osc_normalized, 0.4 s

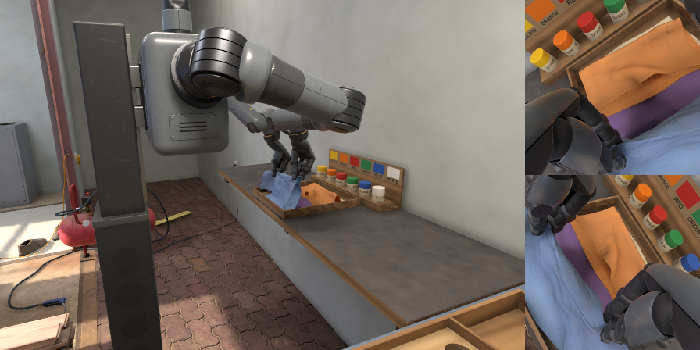R 446 163 925, -34 -15 -93, 86 36 -38, 0, tips 15 40 125, 24 54 125, 6 53 126, -14 43 56. L 446 325 898, -35 -6 -93, -93 -12 36, 0, tips 17 -38 124, 24 -51 125, 6 -49 125, -14 -43 56. Base. Camera -77 -822 1218, 36 90 -25, 93 -38 -1

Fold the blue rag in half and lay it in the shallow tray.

[-0.005, 0.000, 0.002, 0.000, 0.000, 0.000, 1.00, 0.000, 0.000, 0.000, 0.000, 0.000, 0.000, 0.000, 0.000, 0.000, 0.000, 0.000, 0.000, -0.003, 0.000, -0.005, 0.000, -0.003, 0.013, 1.00, 0.000, 0.000, 0.000, 0.000, 0.000, 0.000, 0.000, 0.000, 0.000, 0.000, 0.000, 0.000, 0.000, 0.000, 0.000]
